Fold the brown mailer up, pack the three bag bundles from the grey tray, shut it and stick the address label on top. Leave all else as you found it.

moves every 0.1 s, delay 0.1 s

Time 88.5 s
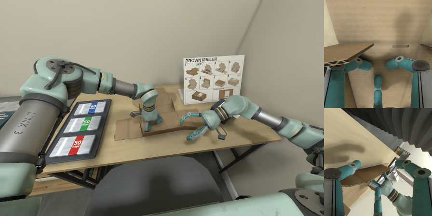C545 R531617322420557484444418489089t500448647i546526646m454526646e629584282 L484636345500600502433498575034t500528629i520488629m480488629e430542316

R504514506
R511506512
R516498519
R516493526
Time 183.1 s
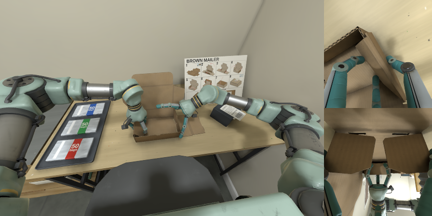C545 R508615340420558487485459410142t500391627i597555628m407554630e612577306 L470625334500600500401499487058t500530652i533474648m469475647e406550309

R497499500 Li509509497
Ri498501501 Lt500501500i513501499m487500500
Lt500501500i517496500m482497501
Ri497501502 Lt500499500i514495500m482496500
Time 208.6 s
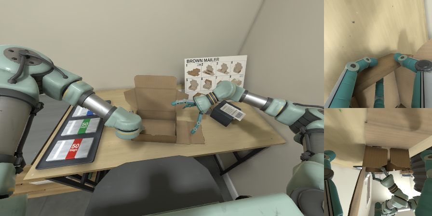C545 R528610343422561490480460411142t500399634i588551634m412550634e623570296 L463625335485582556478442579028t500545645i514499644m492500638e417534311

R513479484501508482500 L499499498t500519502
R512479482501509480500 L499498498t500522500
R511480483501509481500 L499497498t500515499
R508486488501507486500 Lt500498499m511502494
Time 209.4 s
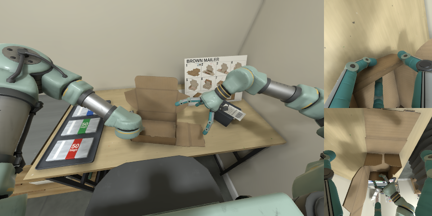C545 R536602336443582502456472415142t500399634i588551634m412550634e627559294 L463624335485582555480443580037t500557647i515497645m493498638e417533311

hold
Rt500502502i497499502m502499502
Rt500508506i492496506m508496506
Rt500514510i487492510m513493510
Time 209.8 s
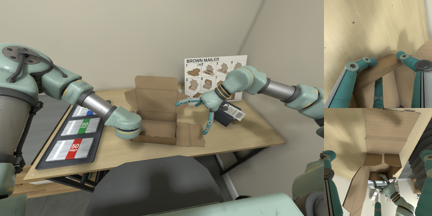C545 R536602336443582502456471415142t500404638i584549638m416548637e626559294 L463624335485582555480443579036t500556647i515497645m493498639e417533311

Rt500516510i486492510m514492510
Rm511494508
hold
Ri497498502
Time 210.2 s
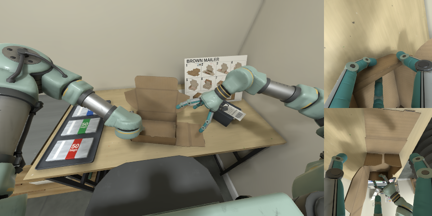C545 R536602336443582502456471415142t500417646i572542646m428542646e626559294 L463624335485582555480443579036t500556647i515497645m493498639e417533310

Ri499499501
Lt500498499i499500500m493496502
Li499500500m494496499
Li499500500m494496499
Lm494496499
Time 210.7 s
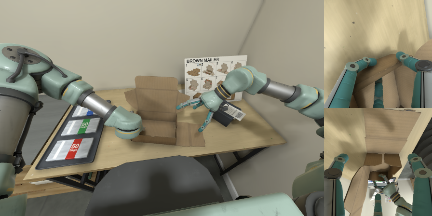C545 R536602336443582502456471415142t500418646i571541646m429541647e626559294 L463624335485582555480443579038t500554646i515497645m488495638e417533310

Li501500500m493496499
Li501500500m492495501
Li500500499m491495502
Li499500500m490494502
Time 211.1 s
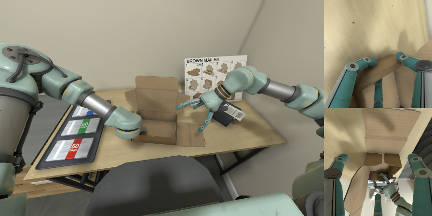C545 R536602336443582502456471415142t500418646i571541647m429541647e626559294 L463624335485582555480443579044t500554646i515497645m481491638e417533310

Lm490495502
hold
hold
R500499498499502499500t500509500i493496500m507496500 Lt500491500i524481501m489492507
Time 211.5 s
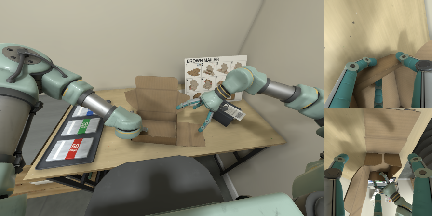C545 R536602336443582502456471415142t500418646i571541647m429541647e626559294 L463624335485582555480443579051t500554646i515497645m471486640e417533310

R501500497498505498500t500512500i489494500m510494500
R502501495496509497500t500511500i490494500m509495499 L498496499m492493505
R503501494495512496500t500508500i491495500m508495499 L497493498t500499500i507494499m501499499
R504502494495514495500t500506500i490494500m509495500 L496485497t500497500i496501499m508503497
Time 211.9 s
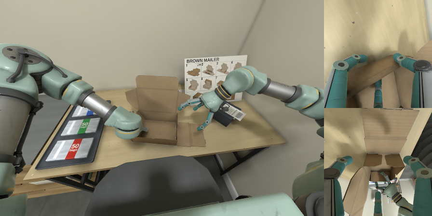C545 R537602335445583503450470419124t500430647i560535647m439535647e627559293 L463624335485582555480443579073t500546646i537479647m461478647e417532310

R504502494494514495500t500505500i490494500m510494500 L495478495m508504497
R504502494494514495500t500506500i491495500m510494500 L495469494i496502498m505503497
R503502494494514495500t500507500i490494500m510494500 L496465494500498499500t500500501i505497501m494496503
R503502494495514495500t500508500i490494500m510494500 L497468497496489495500t500501500m492495504e489481488
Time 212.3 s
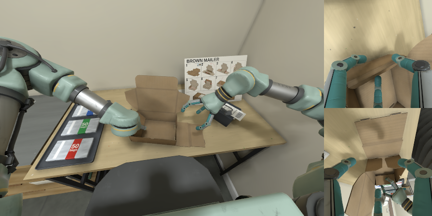C545 R539603333451587506435468431101t500438647i549528647m451528647e627558293 L462616333485582555480443579062t500544646i532481645m468482643e413525307

R503503494495514495500t500508500i490494500m510494500 L496476499493479491500m493496503e487490490
R504503495494513495500t500508500i490494495m510494496e498496503 L496485502491474489500e488500494
R504503495494513495500t500508500i490494491m510494491 L497492502491476490500
R504501495494514495500t500508500i489494487m511494487 L497496502492478491500
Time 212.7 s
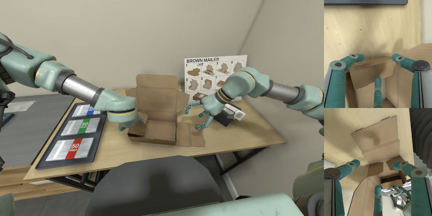C545 R540605332457590507423468445075t500448647i537521645m463521645e627557294 L461608333482587545456452576074t500545647i538478647m461477647e409523304

R504502494494514495500t500511495i492495490m509495489 L496498502492477490500
R504502494494514495500t500512491i497498494m503498494 L495499502491475489500
R504502494494513495500t500512489i498499498m502499498 L495498503490473488500
R503502495495514495500t500511492i498499499m502499499 L495499503490472488500m501500500
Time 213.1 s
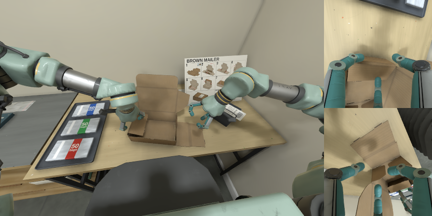C545 R542606330464593507413469461052t500461641i527515633m473516633e626556295 L460608334482594530431466564074t500545647i538478647m461477647e405527304

R503502495495514495500t500510499i491495496m510495496 L495499504490471488500
R504503495495514495500t500499500i499500500m501500500 L495500504490470488500
R504503495494513495500t500499497 L495499504490470488500
R504503495495512496500t500500496m496502501 L494499503490470488500
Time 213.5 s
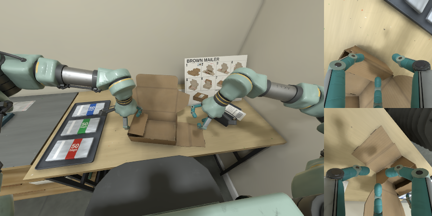C545 R544608329471595507406473481042t500468636i524514632m476514632e625556296 L458608335490599511407487534074t500545647i538478647m461477647e400534303

R503502495495511496500t500504498i495497497m505497497 L494499503490472488500
R503503495496510496500t500499501i501500500m499500500 L496499502493481491500
R503503496496510496500t500500499m498501501
R504505496496510496500t500499499
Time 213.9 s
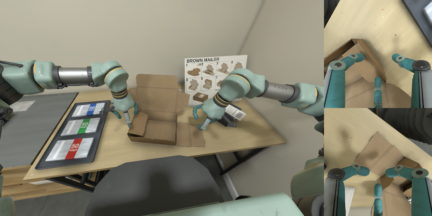C545 R546609327476597505403476493040t500470634i523513631m477513631e624556297 L457608336500600500401500510074t500545647i538478647m461477647e397538302

R505508495496511497500
R507514495496510497500
R508520495496508497500
R509524497
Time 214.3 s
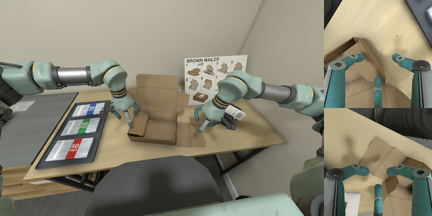C545 R548613326480598503402480506044t500470633i526515632m474515632e624558297 L457608336500600500400500510074t500545647i538478647m461477647e396538302

R509527498499502499500
R508527498
R508526498
R505517498e502504497
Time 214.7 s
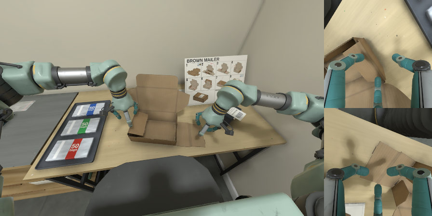C545 R551622326481598501402481510044t500470633i526515632m474515632e626562295 L457608336500600500401500510074t500545647i538478647m461477647e396538302

hold
R500500499
hold
hold
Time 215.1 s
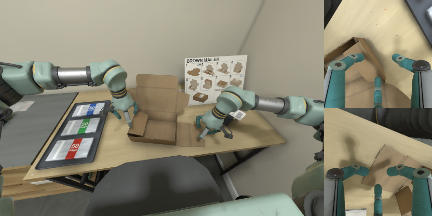C545 R552626325481598502402481509044t500470633i526515632m474515632e626562294 L457608336500600500401500510074t500545647i538478647m461477647e396538302

Lt500509500i492505500m508505500
hold
hold
hold
hold
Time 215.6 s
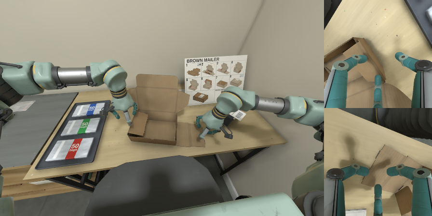C545 R552626325481598502402481509044t500470633i526515632m474515632e626562294 L457608336500600500401500510068t500554647i531482647m469482647e396538302

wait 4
R497493499 L498498498502505499500
R495487499500501500500 L497496497504511497500
R492478498 L495494495508520496500e485497489
R491473497 L494493494510525494500e480498485
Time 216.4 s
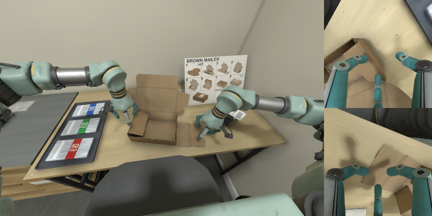C545 R551624325481598502402481510044t500470633i526515632m474515632e626561295 L457608336502600503402501518067t500554647i531482647m469482647e393538300

R490469497501500500500 L494492493511529494500
R490470497501498501500 L494492494511529493500
R489474498504494503500 L494492495511529493500
R490479499506489505500 L495493495511529493500
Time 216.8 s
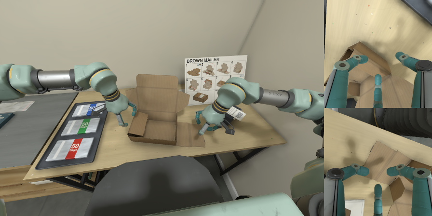C545 R548614325480598503402480509044t500470633i526515632m474515632e625557297 L455605334512598513413504550067t500554647i531482647m469482647e385538293

R492485499507488505500 L496494496511528494500
R495490500506489505500 L498495496511528495500
R496494499505490504500 L499497497511528495500
R497495500505490504500 L500498498512529494500
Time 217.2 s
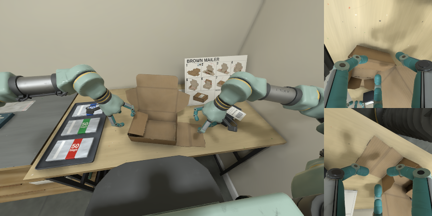C545 R546609325474596507403474494044t500470633i526515632m474515632e626556295 L455604333525595520436501577067t500554647i531482647m469482647e378541287

R497495500505490504500 L502500500514530494500
R496495500506490505500 L505502500515530495500
R496496499506489505500 L507504501515529495500e492513492
R496496499506488505500 L508505502515528496500
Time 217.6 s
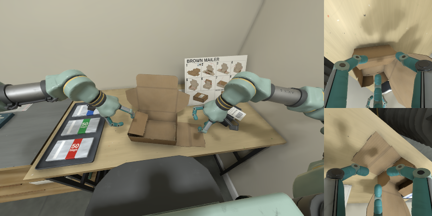C545 R544608326468594509406470481044t500470633i526515632m474515632e628557293 L456604334538589523467490594067t500554647i531482647m469482647e374546283

R497496500507487505500 L508506503514526496500
R496495500507487506500 L509507503514525496500
R496495500507487506500 L510509502513523495500
R496495500507487506500 L511512501512520494500
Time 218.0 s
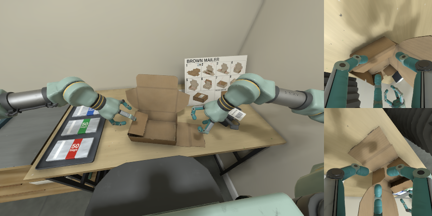C545 R543607326461591511413467464044t500470633i526515632m474515632e630558289 L460606335550583524497474597067t500554647i531482647m469482647e372551281

R496496500507486506500 L512517499510515493500
R496496501508486506500 L513521497507509494500
R496496501508486506500 L512517496505502500500
R496496500507487506500 L510510497504497508500
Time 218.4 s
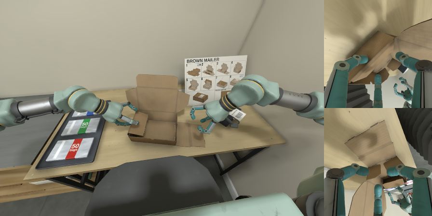C545 R541605326452587512423465447044t500470633i526515632m474515632e632559286 L464613335560576523511463592067t500554647i531482647m469482647e372558281

R496496500507487506500 L508504498504494513500
R496495500507486506500 L507503499505493515500i500499499
R496496501507486506500 L505503499507492516500e521482523
R495496500507486506500 L504503499508492517500i501498499e525484525
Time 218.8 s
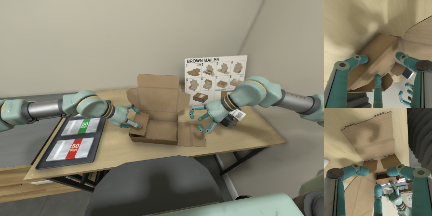C545 R539604327443582510437465430044t500470633i526515632m474515632e633559285 L467616335544584532511459591068t500554647i531482646m469482647e377554288

R495496500507487506500 L503503499509491517500e527483526
R496496500507487505500 L503504499509491516500i501500500
R497496501505491504500 L502501500507494511500i500501501m501499500
L501500500503497506500m502499500
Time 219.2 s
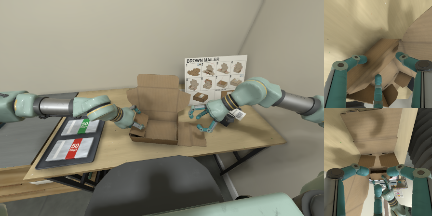C545 R538603327437578508450467420044t500470633i526515632m474515632e633560284 L467617335526586544510453588068t500554647i532481646m468483647e386549296

Lm503498500
hold
hold
L499499499
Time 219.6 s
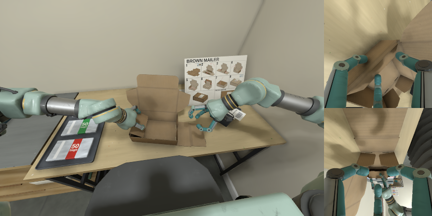C545 R538603327436577507452468419044t500470633i526515632m474515632e633560284 L467617336523586545510452587067t500554647i531482647m470482647e387548297

Lm501500500
Rt500490505i509506506m491505506
Rt500464510i532519512m468518512 Lm500501500
Rt500441503i556532504m445532504 Lm499501500
Rt500435489i558533491m442534491 Lm498502500
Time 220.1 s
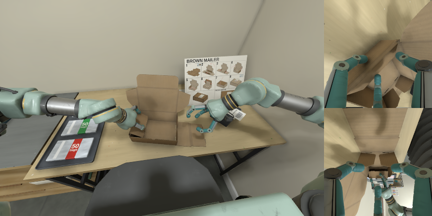C545 R538603327436577507452468419109t500437643i554531645m446531645e633560283 L467617336523586545510452587067t500554647i531482647m469482647e387548297

Rt500455485m461523486 Lm498501499
Ri520512487m480512487
Lm500498500
Rt500498498 Lm502497500
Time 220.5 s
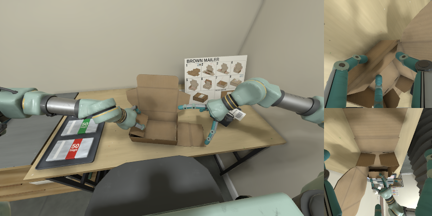C545 R538603327436577507452468419142t500392628i594554630m406555630e633560283 L467617336523586545510452587068t500554647i531482647m467484646e387548297

R498499499 Lm503496501
R495503500501500503500 Lm505495501
R490509501501499508500 Lm505496502
R485516503502499513500 Lm505498501
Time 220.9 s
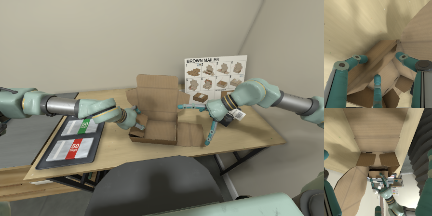C545 R536604328434574507453466418142t500392627i595555629m405555629e633561283 L467617336523586545510452587068t500554647i531482647m470480647e387548297

R480521505502498516500 Lm503501501
R476522505502498516500 Lm500504499
R472520505501499514500 Lm498506498
R468515504501499509500e486518519 Lm493506497
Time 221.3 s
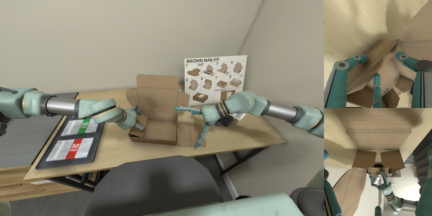C545 R528612330421561507462460417142t500392627i595555629m405555629e631568285 L467617336523586545510452587067t500554647i532482647m471483647e387548297

R465511503e483512525 Li499500499m492504497
R464507502 Li498500499m493500498
R465504502 Lm500497500
R470502501 Lm504496502
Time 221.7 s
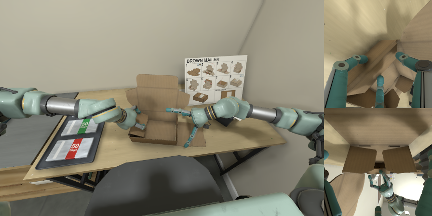C545 R516615331419558507464459416142t500392627i595555629m405555629e625572293 L467617335523586545510452587070t500554647i531482646m464486645e387548297

R474500501 Lm506496502
R478499500 Li499501500m510495502
R479499500 Li499501501m512494502
R485499500 Lm512494501
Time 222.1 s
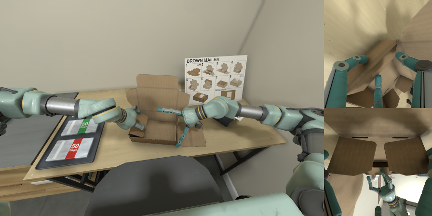C545 R508615332419558507464459416142t500392627i596555628m405555629e620574300 L467617335523586545510452587067t500554647i532482647m472480647e387548297

Li498501501m507497500
Li494499500m500501499
Li490498499m491505498
Li487496497m488507498
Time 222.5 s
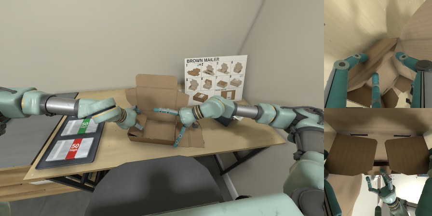C545 R506615332419558506464459416142t500392627i596555628m405555629e618575301 L467617336523586545510452587066t500554647i533484648m474480647e387548297

Li487495496m488507497
Li488494496m495502499
Rt500508507m507495505 Li488494496m501498500
R500498500t500513511m511493508 Li490496497m504496501
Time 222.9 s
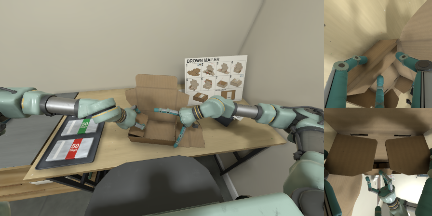C545 R506615332419558506464459416142t500395631i597555627m408553632e618574301 L467617336522586545510452587069t500554647i530479645m465485646e387548296

R501498500m511493508 Li491499499m506496502
R501498500t500498498m510494508 Li492503500m509495502
R500498499m510494508 Li493507501m510495502
R501498499m511494508 Li495510501m510496500
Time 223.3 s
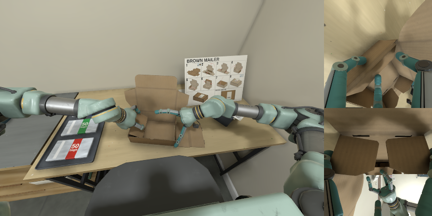C545 R507615332419558506464459416142t500397632i597555628m419547640e619574301 L467617336523586545510452587067t500554647i530480647m471480648e387548297

R501498500m511494507 Li496511500m506498499
R502498500t500506504i493497506m506497502 Li496508499m501501497
R502498500
R503498499t500508506i492495507m502499500
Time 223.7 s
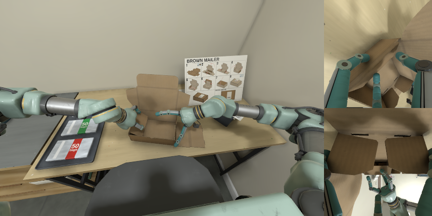C545 R508615332419558507464459416142t500399633i594554630m429541645e619574300 L467617335523586545510452587064t500554647i532489648m474482646e387548296

Rt500506505i493495506m502498502 Li499489498m491501501
R500498499t500505504i493495505m503498502 Li500486498m487502502
R499498499t500505504i493496505m504498502 Li500486497m485502502
Rt500505503i492496505m504498502 Li499488497m498500501
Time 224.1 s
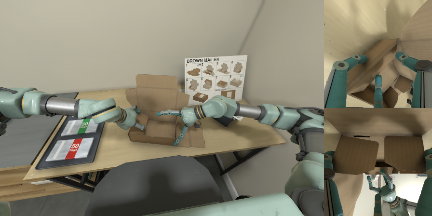C545 R508615332419558507464459416142t500403637i590552633m431539647e620574300 L467617335523586545510452587074t500554647i533477646m463484647e387548297

Rt500506504i491495506m505497502 Li496495498m505499500
Rt500507504i489493507m505497502 Li494503500m508499499
Ri489493507m506496502 Li496511502
Rt500507504i487492508m507496503 Li500514503
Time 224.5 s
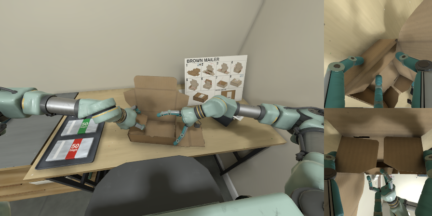C545 R508615332419558507464459416142t500407639i586550635m437536649e620574300 L467617335523586545510452587072t500554647i534476646m467483647e387548297

Rt500508504i487492508m507496502 Li500514502
Rt500510504i488492507m507496502 Li498513501m501499500
Rt500511505i488491507m508496502 Li490508499
Rt500512505i488489507m508496501 L501500500502498503500i484502497
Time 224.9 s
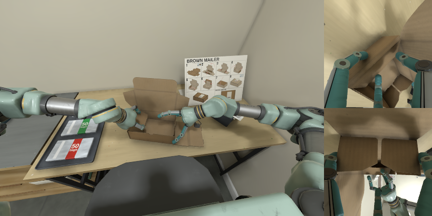C545 R508615332419558507463459416142t500409640i580550638m446531652e620574299 L467617335523587545510452587070t500554647i537490649m468482647e387548296

Rt500513506i487488507m508496500 L501504504506496508500i484495497m501500500
Rt500514506i487486508m507496500 L503506505509494511500i487493497m502500500
R498499498500500501500t500515506i485485508m506496500 L503507504510494510500i489492497m503500500
L503505501508495507500i490492497
